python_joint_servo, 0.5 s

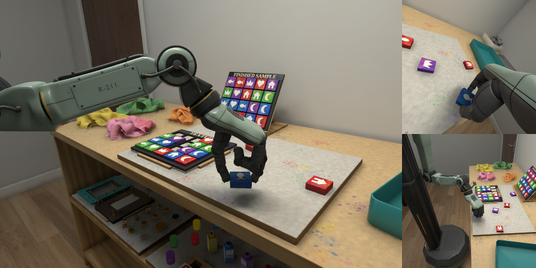R joints 36 -13 116 -11 -68 17, 397 -248 74, -2 1 -100, 62 -79 -2, 24, tips 20 26 148, 20 86 150, 8 52 82, -13 49 72. Torso joints 798. Base. Camera -26 -542 348, 68 65 -33, 68 -73 -5
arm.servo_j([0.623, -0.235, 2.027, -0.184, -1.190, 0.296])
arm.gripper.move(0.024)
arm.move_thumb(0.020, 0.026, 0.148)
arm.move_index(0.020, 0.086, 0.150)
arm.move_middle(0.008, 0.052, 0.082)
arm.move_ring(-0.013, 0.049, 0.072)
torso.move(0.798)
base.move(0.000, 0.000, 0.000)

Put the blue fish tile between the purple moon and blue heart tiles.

arm.servo_j([0.364, -0.196, 2.049, 0.045, -1.377, -0.210])
arm.gripper.move(0.009)
arm.move_thumb(0.020, 0.030, 0.148)
arm.move_index(0.021, 0.081, 0.149)
arm.move_middle(0.008, 0.053, 0.080)
arm.move_ring(-0.014, 0.050, 0.071)
